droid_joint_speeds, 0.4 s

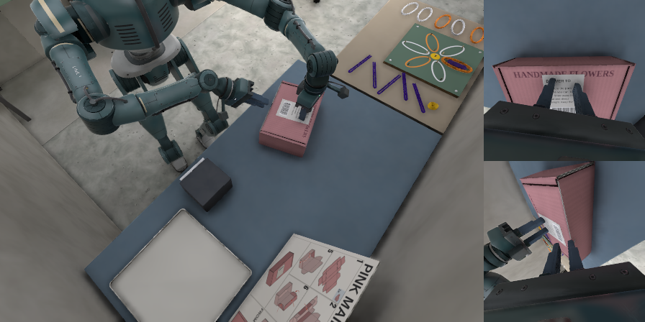R joints 83 8 -99 95 -145 38 -17, 482 189 111, 47 70 -54, -49 -30 -82, 15. L joints 74 33 -61 61 69 -101 40, 591 288 91, -1 0 -100, 31 -95 0, 35. Torso joints 320. Base. Camera 895 -172 782, -37 23 -90, 59 81 -4

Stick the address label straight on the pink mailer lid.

[0.11, 0.58, 0.00, 0.66, -0.01, 0.06, 0.05, 0.64, -0.13, 0.15, 0.05, 0.51, 0.06, -0.09, 0.33, 0.68, -0.003, 0.000, 0.000, 0.000]
